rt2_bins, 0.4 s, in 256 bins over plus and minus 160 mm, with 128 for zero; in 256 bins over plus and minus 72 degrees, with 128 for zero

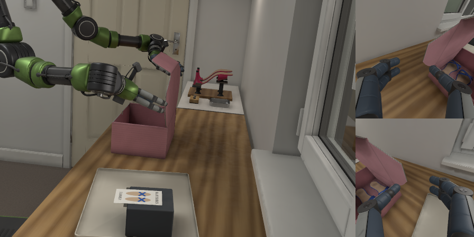R 644 -317 236, 79 45 -42, 49 -87 0, 60, tips 0 -39 146, 12 38 146, -12 38 146. L 713 267 237, 65 -63 -42, -70 -72 0, 60, tips 0 39 146, 12 -39 147, -12 -38 147. Base. Camera 657 -1600 555, 5 96 -27, 100 -2 9

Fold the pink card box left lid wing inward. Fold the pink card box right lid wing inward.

0 134 126 127 128 128 129 134 128 128 128 128 128 128 128 128 128 136 128 128 128 128 127 134 128 128 128 128 128 128 128 128 128 128 128 128
